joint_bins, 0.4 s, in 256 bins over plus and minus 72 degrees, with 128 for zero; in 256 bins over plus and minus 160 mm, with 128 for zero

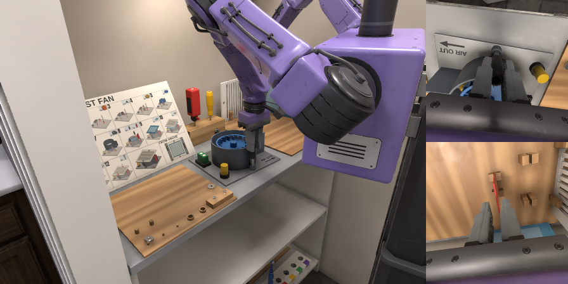R joints 143 14 -19 98 13 -49 94, 489 -433 139, 1 -1 -100, 97 -26 1, 17. L joints 127 -5 53 110 -43 -54 82, 343 -52 98, 0 0 -100, 35 94 0, 19. Torso joints 803. Base. Camera -16 702 522, 51 -74 -44, -84 -55 -5

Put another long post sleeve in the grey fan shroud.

128 128 128 128 128 128 128 45 123 127 127 127 122 129 131 0 128 128 128 128
